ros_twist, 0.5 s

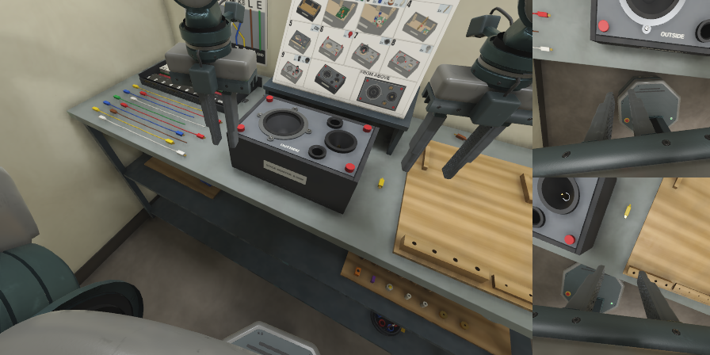R 495 -146 1012, 1 0 -100, 10 -99 0, 59. L 441 229 1010, 0 0 -100, 10 -100 0, 25. Base. Camera 127 27 1323, 60 22 -77, 34 -94 0

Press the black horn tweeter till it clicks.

right_twist: {linear: {x: -0.085, y: -0.120, z: -0.003}, angular: {x: 0.00, y: 0.00, z: 0.00}}
right_gripper: {position: 0.059}
left_twist: {linear: {x: 0.000, y: -0.002, z: 0.001}, angular: {x: 0.00, y: 0.00, z: 0.00}}
left_gripper: {position: 0.025}
cmd_vel: {linear: {x: 0.000, y: 0.000}, angular: {z: 0.000}}
